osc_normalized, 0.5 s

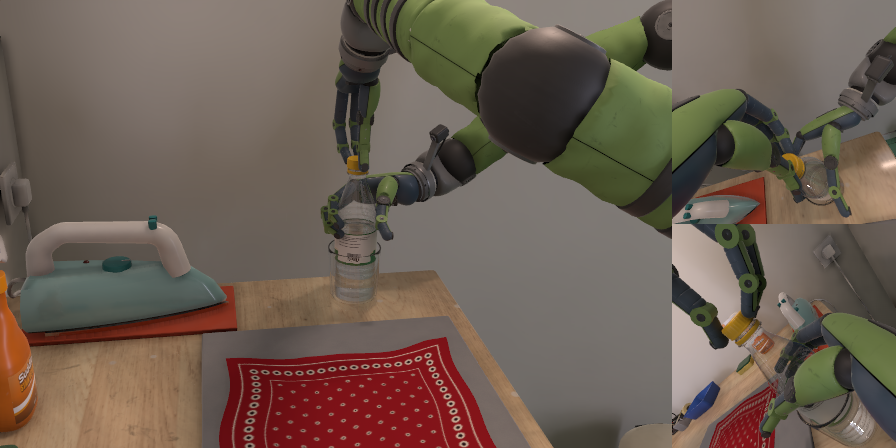R 729 123 133, -35 90 -26, 93 36 0, 55, tips 15 3 146, 23 73 144, 6 74 145. L 749 104 232, -6 4 -100, -81 58 7, 27, tips 14 -21 147, 23 -64 143, 6 -64 144. Camera 187 957 543, 53 -76 -38, -81 -58 1

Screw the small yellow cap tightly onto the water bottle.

[-0.002, 0.005, -0.005, 0.000, -0.001, 0.019, 0.32, 0.000, 0.000, 0.000, 0.000, 0.000, 0.000, 0.000, 0.000, 0.000, 0.012, 0.028, 0.006, 0.001, -0.003, -0.028, 0.78, 0.000, 0.000, 0.000, 0.000, 0.000, 0.000, 0.000, 0.000, 0.000]
